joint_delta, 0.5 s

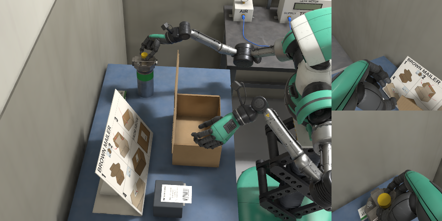R joints 59 22 -17 80 14 -73 76, 736 -252 235, 51 44 -74, 65 -76 0, 20, tips 16 23 124, 15 72 125, 6 45 63, -10 43 56, -22 42 51. L joints 61 87 -26 136 54 -84 127, 489 318 372, 70 -33 -63, -42 -91 0, 31, tips 15 -24 124, 21 -70 125, 4 -70 126, -12 -71 122, -27 -73 109. Torso joints 240. Base. Camera 536 1269 1433, 5 -70 -71, -100 -7 1

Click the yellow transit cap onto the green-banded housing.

R510499501497502493497503t499498500i500500500m500499511r500497510l502497509 L500501500500500501500499t500500500i500501500m500501500r500500500l500500500
